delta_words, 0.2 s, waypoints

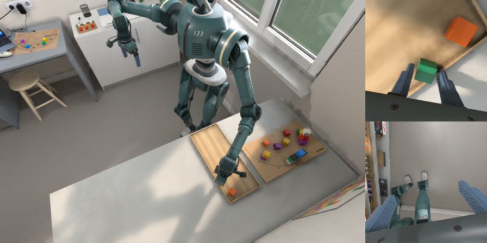R -307 695 880, 0 100 0, -72 0 70, 110. L 173 1015 302, 0 100 0, -48 0 -88, 42. Base. Camera 1050, -3 83 55, 100 3 0

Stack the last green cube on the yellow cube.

R right 0 L down 6 tipaway 0 B500500500
